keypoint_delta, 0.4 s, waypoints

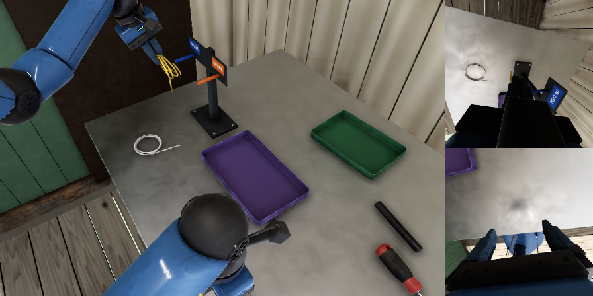R -14 540 203, 2 100 10, 55 7 -83, 94. L -185 461 773, 29 94 18, 80 -34 50, 9. Base. Camera 1521, -2 73 69, 100 3 0

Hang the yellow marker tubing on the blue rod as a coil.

R499500501 L545505530493503496507497504 B500500500
